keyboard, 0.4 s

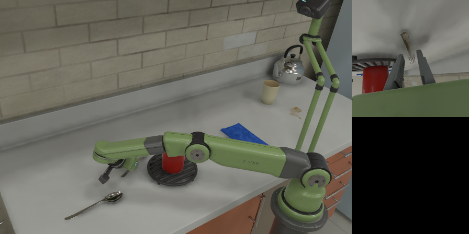R -89 826 943, 28 72 64, -92 0 40, 30. Camera 846, 4 55 84, 100 -8 0

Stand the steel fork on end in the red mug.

> d1 f14 w5 x11
